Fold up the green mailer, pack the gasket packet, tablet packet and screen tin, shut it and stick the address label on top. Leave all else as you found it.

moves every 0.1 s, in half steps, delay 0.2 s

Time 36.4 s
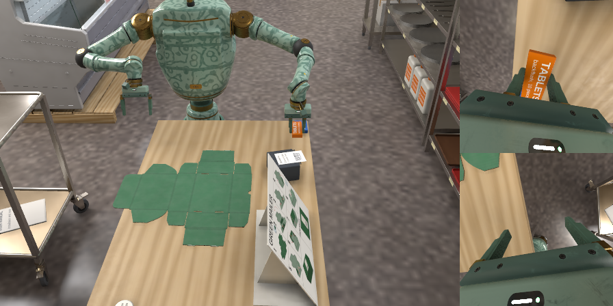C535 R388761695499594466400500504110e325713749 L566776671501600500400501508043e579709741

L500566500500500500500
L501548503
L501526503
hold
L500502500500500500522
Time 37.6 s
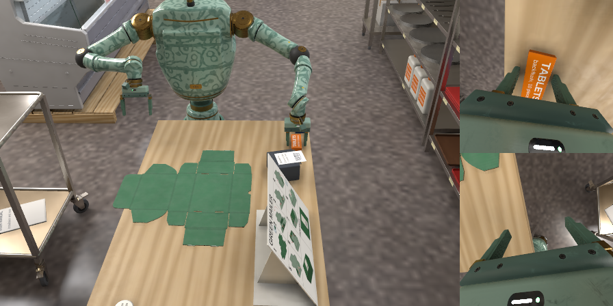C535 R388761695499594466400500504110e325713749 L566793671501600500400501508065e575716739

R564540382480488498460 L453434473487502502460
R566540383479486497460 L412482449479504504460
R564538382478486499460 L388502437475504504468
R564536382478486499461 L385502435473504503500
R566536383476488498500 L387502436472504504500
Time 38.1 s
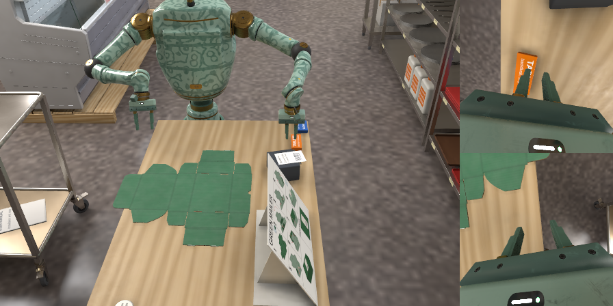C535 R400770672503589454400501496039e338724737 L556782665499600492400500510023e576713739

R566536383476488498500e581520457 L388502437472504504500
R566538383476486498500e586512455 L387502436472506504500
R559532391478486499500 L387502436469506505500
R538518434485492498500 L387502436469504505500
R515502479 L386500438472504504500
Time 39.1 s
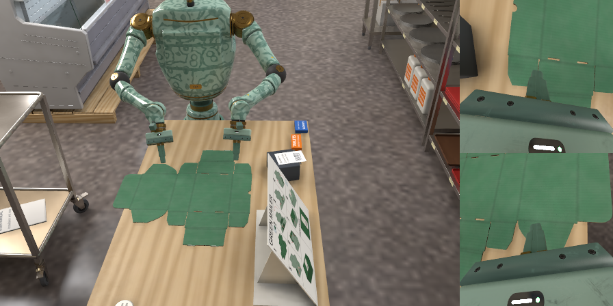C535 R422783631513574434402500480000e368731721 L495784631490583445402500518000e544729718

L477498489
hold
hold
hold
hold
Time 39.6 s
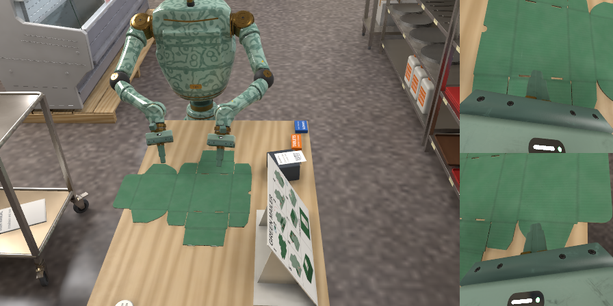C535 R422783631513574434402500480000e368731721 L480784623487575435402500520000e532731714

R504524500 L503524502
R506546501 L504546505498498499500
R504538500500498500500 L502538504
R502518501 L501516503500500500500
R501508503 L502508501
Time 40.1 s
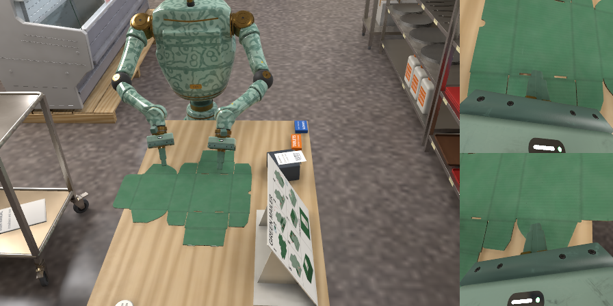C535 R423788631513574434402500480000e370733722 L481789623488575435402501519000e531733715

R499508502 L502508501
R500510500 L502512501
R500512500 L502516501
hold
hold
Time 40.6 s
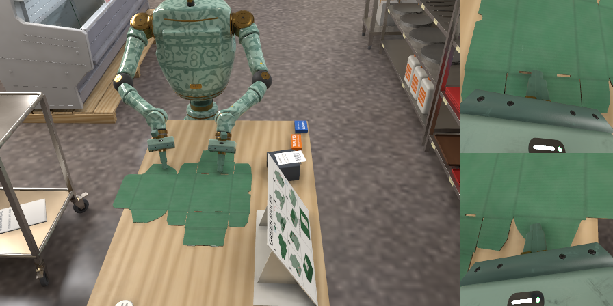C535 R423791631514574434402500480000e371734722 L481791623487574434402501520000e530734716

R500510500 L502514501
R499508502 L500512504
R497508517503500502500 L499510522508500498500
R494508534506500501500 L495512544513502498500
R491508548511500502500 L492512558514504496500
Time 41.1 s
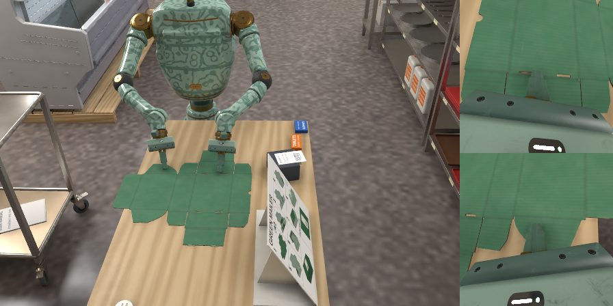C535 R423791631514574434402500480000e371734722 L481791623487574434402501519000e530734716

R489510551514500504500 L491512564514504496500e525504512
R489510551514500504500 L490512568516504496500
R487510555514500504500e470498512 L489512570518506497500
R486510556515500502500 L488512572518506497500
R487510555515500502500 L488512572518506497500
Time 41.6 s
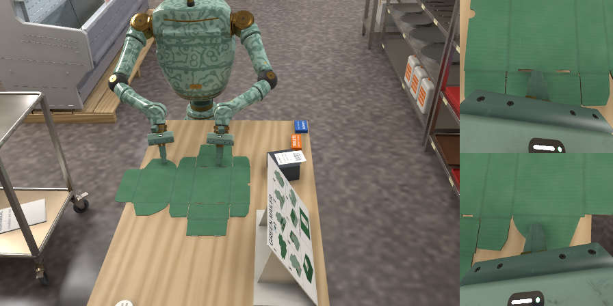C535 R421791643512579440402500480000e364736726 L479791638488581443403501523000e537735719

R487510550514500504500 L486512571518506497500
R487510550514502504500 L487512569516508496500
R486510552514502504500 L486512571514508496500
R486510552514500504500 L486512575511508497500
R487510550512500503500 L485512573511508497500
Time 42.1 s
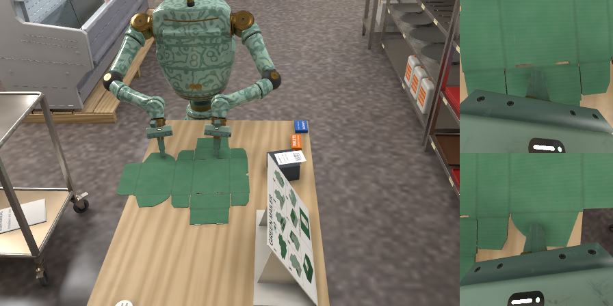C535 R418791656510585449402500480000e357735729 L476792656487588453404501528000e542737722

R486510548511500502500 L485512573511508497500
R485508545 L485512570510510499500e512504512
R486508543506502501500 L486512568510510499500
R486508540506502501500 L483512569508510498500
R487508539506502501500 L482512571508512498500
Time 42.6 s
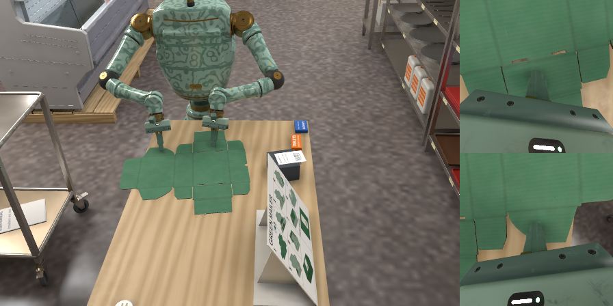C535 R414791668509589455402500480000e351735734 L472792673485590459407501535000e545739726

R485508538506502501500 L479514571509514496500
R486508536506502501500 L479514571509514496500
R486508529e486494508 L478514570508514498500
R488508525506502501500 L478514566510514499500
R488508521 L475514567510516499500
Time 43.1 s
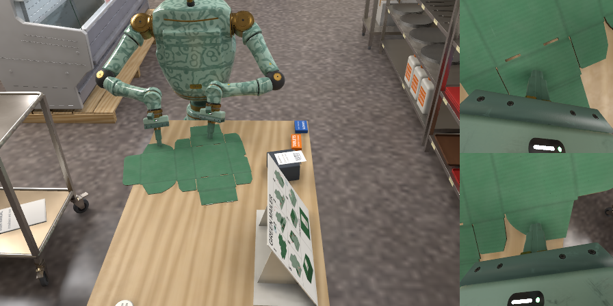C535 R411791677508590457402500482000e346735738 L468792690484592464411502545000e546741729

R487506518504502500500 L474512564508516498500
L477512551505512499500
R494504506 L484512532505508499500
L491512520
R497502501 L496510511
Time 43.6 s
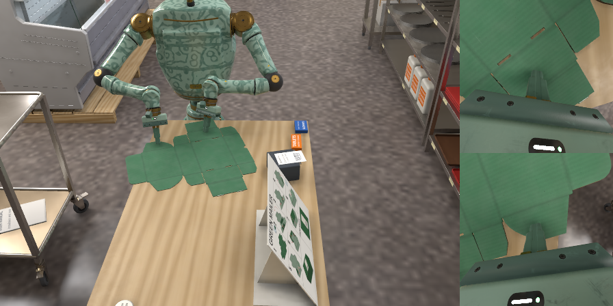C535 R409791680507591459401500483000e343734740 L462792703481593469417502556000e544744731

R497488501 L497494510
R497476501 L496480507
R500478500 L498480499
L500490500
hold
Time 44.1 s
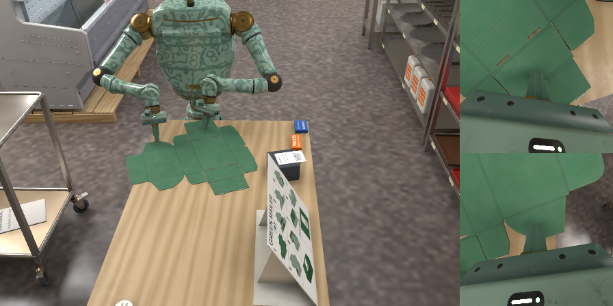C535 R408788681507591460401500483000e343733740 L461789705481594471418501557000e544744730

hold
R552502479496490500500 L517502447495490501500e512484491
R605506455494478499500 L536502391491480504500
R628506443492474498500 L545502367490476506500
R618506448492476498500 L544502368487476506500
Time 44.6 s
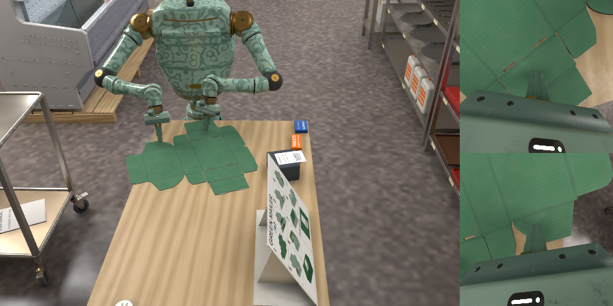C535 R416788678510591459402500478000e346734737 L463789697482593468415502552000e544742729

R573506471494484499500 L542500372487476506500
R524508491 L543498370488476505500
R503506499498498499500 L542498369488476505500
L539500377487478506500
R500500500 L527506426491486504500
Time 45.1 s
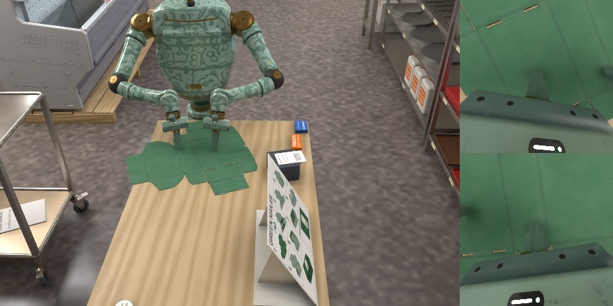C535 R435791669516589457406500465000e364738728 L475790661486589456405501532000e545737725

L511508474
R499504502 L502512497
R496510502 L498514503
R489508503500502500500 L493512512501502498500
R478506506502504501500 L483512525505504499500
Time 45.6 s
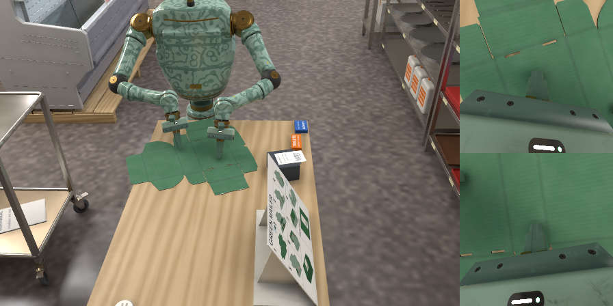C535 R435791669517588456407500464000e364738728 L480792648488586450403500524000e541737722

R467506509503506502500 L476514537508506498500e498502499
R461506512503508502500 L473514547510508499500
R459506511503508502500e471492511 L472514556510510499500
R460506509503508502500 L474514561510510499500
R464506507503508502500 L475514567508510498500
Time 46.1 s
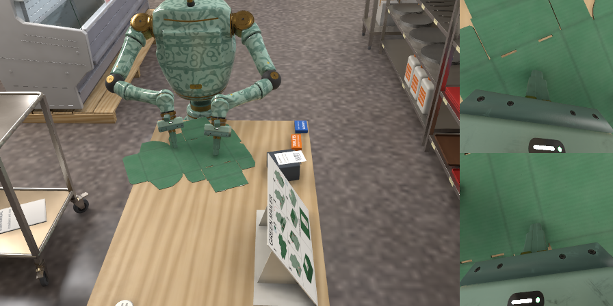C535 R429791671515589457405500469000e359738730 L475792655487587453404501528000e541737722

R468506507502506501500 L479514571511510497500
R476506505502504501500 L483516576511510497500
R485506503502504501500 L489516579511510497500
R494506499 L491516583511510497500
R504506498499500502500 L494516582514510496500
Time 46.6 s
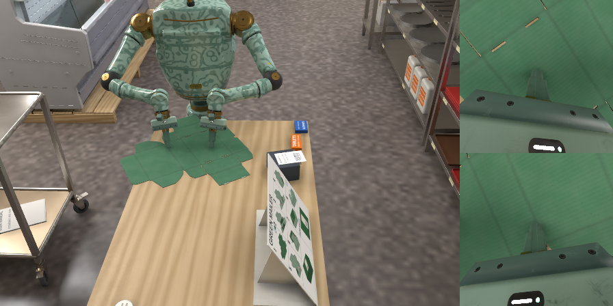C535 R422791673512590457404501474000e353736733 L470792672485590458407501536000e543739726

R515506495499496502500 L497516581514510496500
R525506494500494500500 L499516578514510496500
R532506493500494500500 L502516573511508497500e513504514
R539506493498492499500 L504516569511508497500
R542506495498492499500 L504516565511508497500
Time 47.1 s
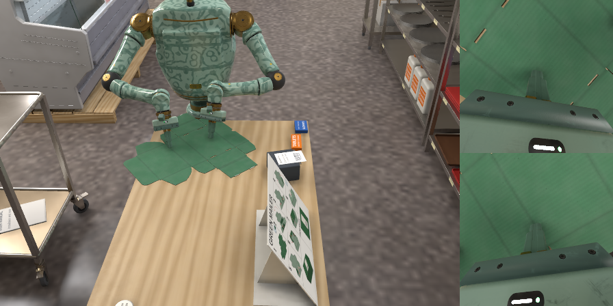C535 R424791672512590457404500471000e355737732 L469792691484592465410501544000e547742730

R545506494498492499500 L503516558509508496500
R545506494499490497500 L505516551508506498500
R542506495499490497500 L505516547510506499500
R533506496498494499500 L503516534
R518506497 L501516522505502499500
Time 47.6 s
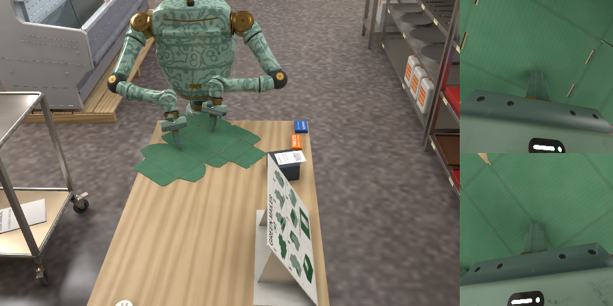C535 R435791671516589457407500464000e362738729 L470792704484594469413501549000e550742734

hold
R504504498 L500512512
R503490499 L501496510
R501476498 L500480507
R501476498 L499478502
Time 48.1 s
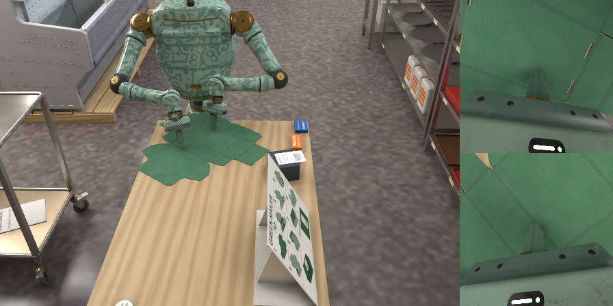C535 R438791670517589457407500462000e365738728 L470792707484594471413501550000e551742735

R499490502 L499490502
hold
hold
hold
hold
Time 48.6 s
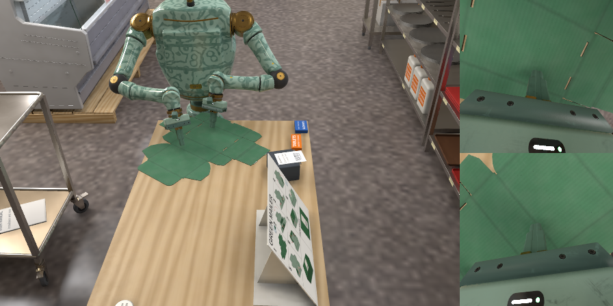C535 R438788670517589457407500462000e365737727 L471789708484595472413501550000e551742734

R445492519503508499500e452488514 L514496441494494503500
R389484535506516501500 L527494382486486504500
R366480543508518502500 L533492360484482504500
R376482541508516502500 L534490358483482506500
R424488527505510503500 L536490359480482507500e497480477
R474496508 L534490358480484507500
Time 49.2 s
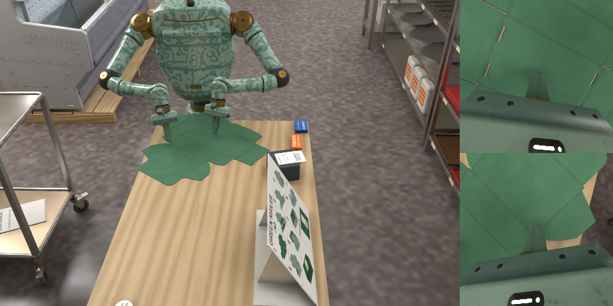C535 R420785676513590459404501471000e349733734 L475788688485592464410502543000e552738731

L535488356480484507500
R498500499 L537488357481482505500
L536488359481482505500
L536488359480482507500
L536490359480482507500
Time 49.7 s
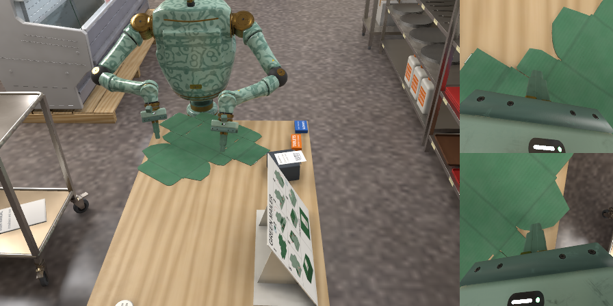C535 R410783679510591460403500475000e342731738 L484786649487584447404502527000e548734724

L533490369483484506500e436476456
L520492422489490503500e457478470
L508494475
hold
hold
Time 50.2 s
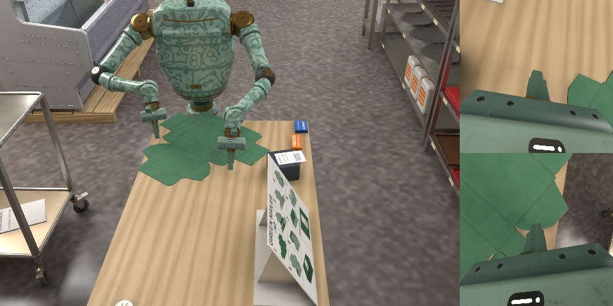C535 R410784679510591460403500475000e342730738 L492784616492575435401500513000e533730714

hold
hold
L500500500
hold
L498500499
hold
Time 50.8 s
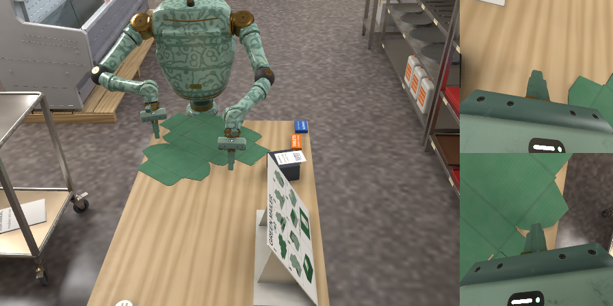C535 R410783679510591460403500475000e342730738 L493784616492575434401501513000e533730714

hold
hold
B496501499
B484505497
B469509495
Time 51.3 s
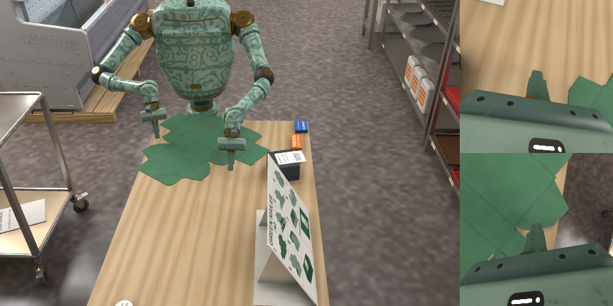C535 R410784679510591460403500475000e342730738 L492784615492575434401501513000e533730713

B459512492
B455514491
B459512493
B470508495
B486504497
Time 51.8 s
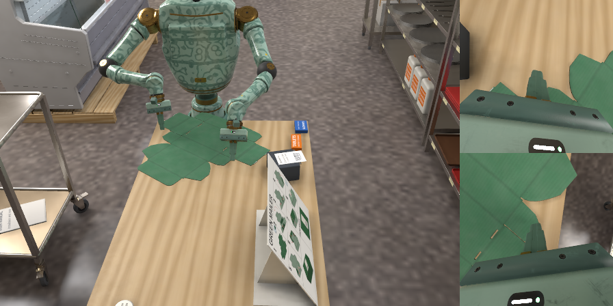C535 R414783699509591460403500477000e347730757 L495783634490575434401501515000e537730728

L498502496500500500500
hold
hold
hold
R501498503
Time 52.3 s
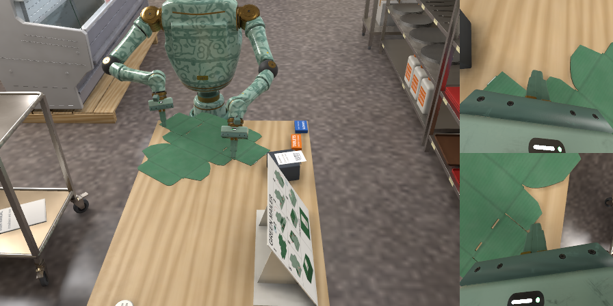C535 R415784704509591460402500478000e349730766 L495784638490575434401500516000e539730735

hold
hold
hold
R502524504500498500500 L499522509500498500500
R505548503500496500500 L499544513
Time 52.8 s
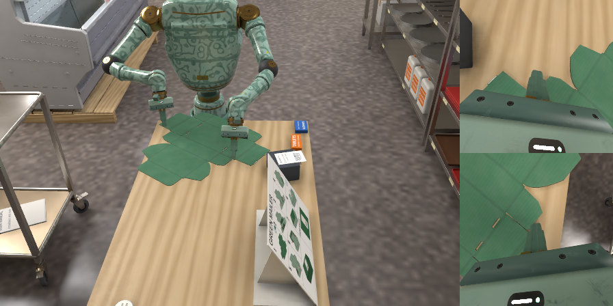C535 R415783705509591460402500478000e349730766 L495784638490574434401501516000e539730735

R505542503 L498540511499498502500
R502522501 L500520504
R499512502 L499512502
R499510502 L501512505
L513508521503498499500
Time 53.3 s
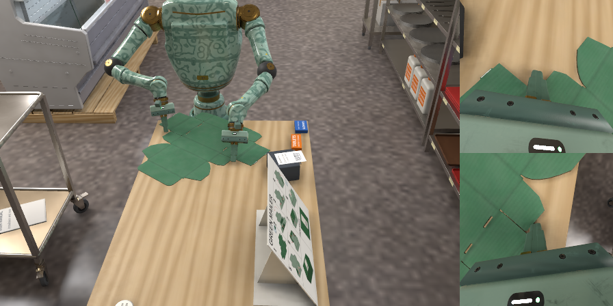C535 R415792705509591460403500476000e350734767 L495791640490574433401500514000e537733737

L529506542
R501506503 L539508560508496498500
L546508568513494498500
L541510565515494497500
R500506504 L536510561515496497500e549494524
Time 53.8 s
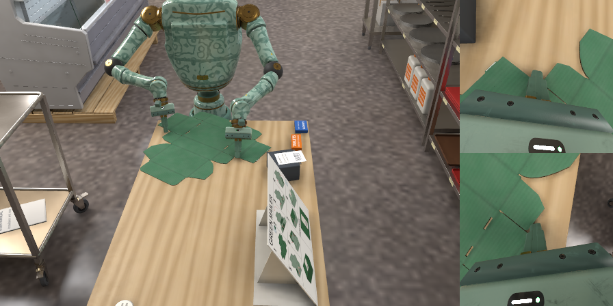C535 R415792705510591460403500477000e350734767 L501792649492576436401500512000e545735741

L534510561517496498500
R500504504 L534510564519494499500
L531510567517494498500
L528510567517496498500
R500504504502502501500 L525512568517496498500
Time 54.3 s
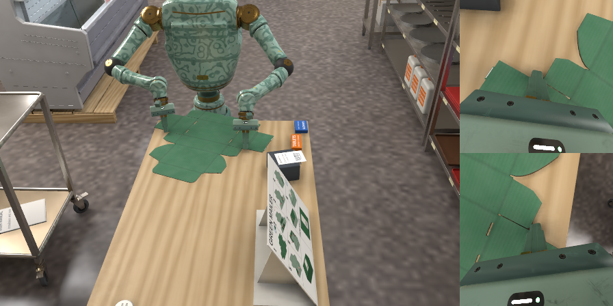C535 R415792705510591459403500477000e350734767 L510792665495583445400499507000e559734748

R499506506 L523512571517496498500
R498506508504500500500 L519514578515498497500
R497506510504500500500 L515514581514498496500
R496506511502502501500 L511514580513498498500
R492506514 L504514581513500498500e528490523
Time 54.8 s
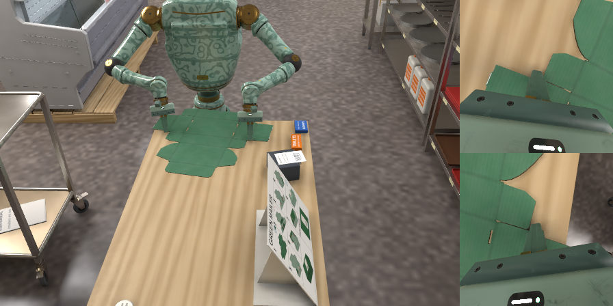C535 R415792705509591460403500477000e350734767 L515792683497588453400499504000e569733756

R489506519504504500500 L496514579513502498500
R485506521504504500500 L490514573513504498500
R483506520505504503500 L489514558512504500500
R485506517 L490514541509504501500
L493514524
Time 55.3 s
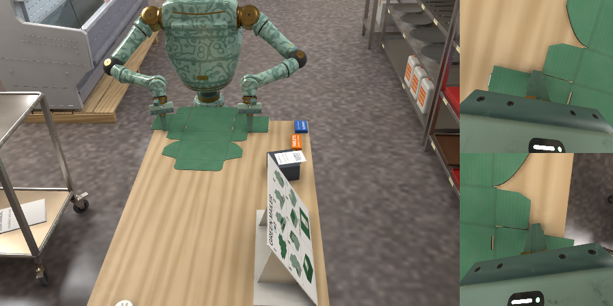C535 R413792709509591460402501480000e348734769 L515792701498591458400500505000e576731763

R494502506 L496510514
R494490503 L500496507
R490470497504498498540 L502472504
R480436475513478478540 L497422512504502500500
R468410456524456459540 L487384530507502500500
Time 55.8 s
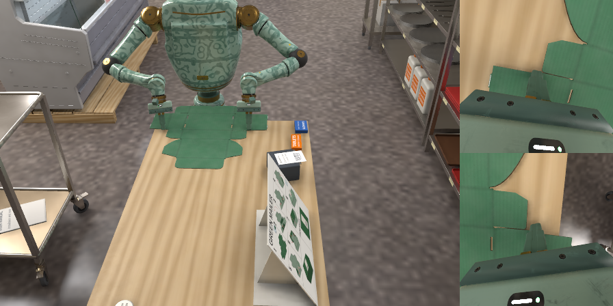C535 R412791710508592462402500480000e347733770 L514791705497592461400500507000e577730764

R462394446527450449540 L482370536507502500500
R463388444527450446540 L484376535505502499500
R466390448526450448515 L491422523
R465396452524452451500 L498472508503500499500
R475420464518464462500
